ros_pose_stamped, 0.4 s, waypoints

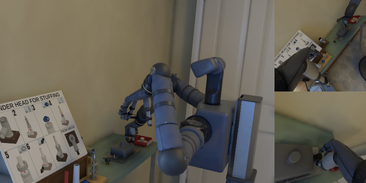R 494 -115 44, 0 1 -100, 86 -51 -1, 10, tips 15 29 124, 16 64 125, 6 44 67, -10 40 60, -21 40 54. L 251 350 317, 0 0 -100, -94 34 0, 96, tips 15 12 123, 21 -106 124, 4 -106 125, -13 -107 122, -28 -104 102. Base. Camera -262 1520 669, 40 -90 -19, -91 -42 7
right_pose: {position: {x: 0.4937, y: -0.1150, z: 0.0438}, orientation: {x: -0.870, y: -0.493, z: 0.000, w: 0.005}}
right_gripper: {position: 0.0101}
right_thumb: {thumb_x: 0.0149, thumb_y: 0.0289, thumb_z: 0.1239}
right_index: {index_x: 0.0158, index_y: 0.0643, index_z: 0.1252}
right_middle: {middle_x: 0.0062, middle_y: 0.0438, middle_z: 0.0675}
right_ring: {ring_x: -0.0099, ring_y: 0.0402, ring_z: 0.0598}
right_little: {little_x: -0.0212, little_y: 0.0396, little_z: 0.0543}
left_pose: {position: {x: 0.2507, y: 0.3500, z: 0.3167}, orientation: {x: 0.575, y: -0.818, z: 0.001, w: 0.000}}
left_gripper: {position: 0.0960}
left_thumb: {thumb_x: 0.0151, thumb_y: 0.0120, thumb_z: 0.1231}
left_index: {index_x: 0.0211, index_y: -0.1057, index_z: 0.1242}
left_middle: {middle_x: 0.0040, middle_y: -0.1062, middle_z: 0.1253}
left_ring: {ring_x: -0.0125, ring_y: -0.1069, ring_z: 0.1215}
left_little: {little_x: -0.0281, little_y: -0.1044, little_z: 0.1022}
base: {forward: 0.0000, left: 0.0000, turn_left: 0.000}

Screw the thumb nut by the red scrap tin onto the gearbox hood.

right_pose: {position: {x: 0.4937, y: -0.1144, z: 0.0449}, orientation: {x: -0.934, y: -0.358, z: 0.005, w: 0.002}}
right_gripper: {position: 0.0000}
right_thumb: {thumb_x: 0.0173, thumb_y: 0.0471, thumb_z: 0.1181}
right_index: {index_x: 0.0184, index_y: 0.0452, index_z: 0.1185}
right_middle: {middle_x: 0.0062, middle_y: 0.0438, middle_z: 0.0642}
right_ring: {ring_x: -0.0099, ring_y: 0.0413, ring_z: 0.0571}
right_little: {little_x: -0.0212, little_y: 0.0408, little_z: 0.0521}
left_pose: {position: {x: 0.2504, y: 0.3496, z: 0.3169}, orientation: {x: 0.575, y: -0.818, z: 0.001, w: 0.000}}
base: {forward: 0.0002, left: 0.0001, turn_left: 0.001}
